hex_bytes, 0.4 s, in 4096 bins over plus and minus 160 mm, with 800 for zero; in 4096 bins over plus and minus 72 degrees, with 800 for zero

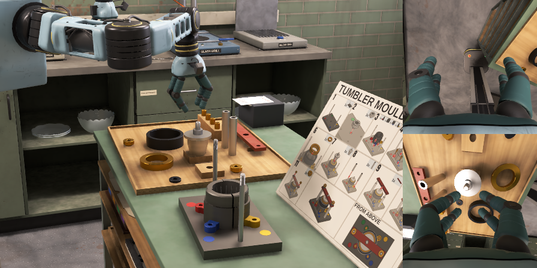R -23 417 1463, 8 100 3, -92 9 -37, 31, tips 18 -23 131, 19 24 131, -19 24 131, -19 -24 131. L -309 329 1873, 0 100 0, 68 0 -73, 112, tips 19 66 131, 19 -66 131, -19 -66 131, -19 66 131. Base. Camera 576, 0 32 95, 100 -1 0

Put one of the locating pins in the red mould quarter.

33253B9577C07E8649B83800800800800800800800800800800800800800800800800800800000800800800800800800800800800800800800800800800
